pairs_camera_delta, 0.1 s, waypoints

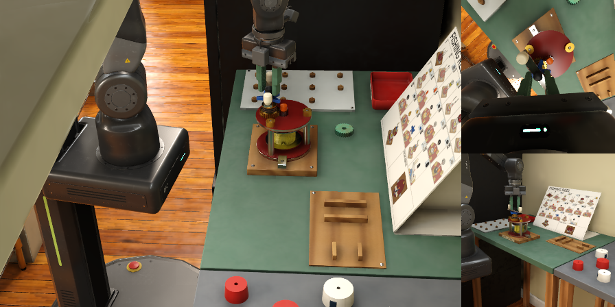R 87 -149 1700, 4 81 58, 84 29 -46, 25. Base. Camera 1041, -4 -81 -58

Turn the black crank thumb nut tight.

position x=+0 y=+0 z=+0 rotation rx=-1.8 ry=-33.6 rz=-24.0 | base forward=+0 left=+0 turn_left=+0.0
